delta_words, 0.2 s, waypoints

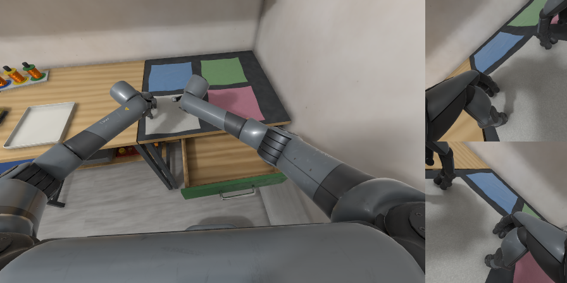R -96 573 574, 0 100 0, -24 0 97, 50, tips 17 13 123, 27 80 124, 6 80 124, -13 40 67. L -294 572 542, 0 100 0, 8 0 -100, 49, tips 17 -14 124, 27 -80 125, 6 -80 125, -13 -40 66. Base. Head -3 57. Camera 1390, 0 84 54, 100 0 0

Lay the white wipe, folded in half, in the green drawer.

R down 2 near 1 tipaway 0 close 1t500500501i500500500m500500500r500500500 L down 2 open 1t500500500i500500500m500500500r500500500 B500500500
